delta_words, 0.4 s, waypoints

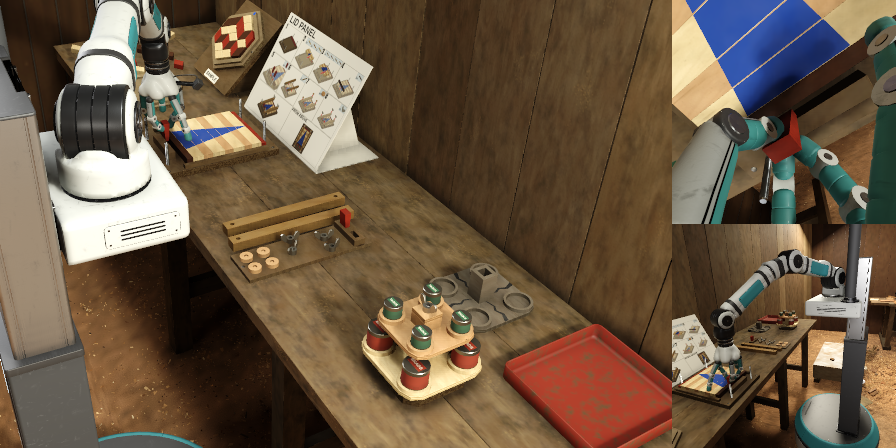R -393 951 1833, 3 100 1, -86 3 -51, 11, tips 0 -14 146, 89 -29 145, 8 11 145, -8 11 146, -89 -29 145. Base. Camera 1827, 3 56 83, 100 -5 0

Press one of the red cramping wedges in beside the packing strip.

R down 12 close 1t500530477i500500499m490478484r511478484l500500500 B500500500
